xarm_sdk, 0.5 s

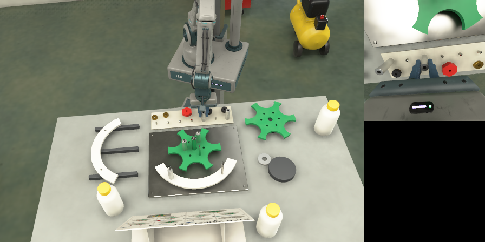R 382 132 42, 0 0 -100, 36 -93 0, 19. Base. Camera 1306 450 1259, -56 -26 -79, -34 94 -7
arm.set_servo_cartesian([381.6, 132.0, 41.8, -179.9, 0.2, 21.3])
arm.set_gripper_position(149)
base.move(0.0, 0.0, 0.0)

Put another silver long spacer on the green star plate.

arm.set_servo_cartesian([388.2, 134.0, 91.4, -179.9, 0.2, 21.3])
arm.set_gripper_position(0)
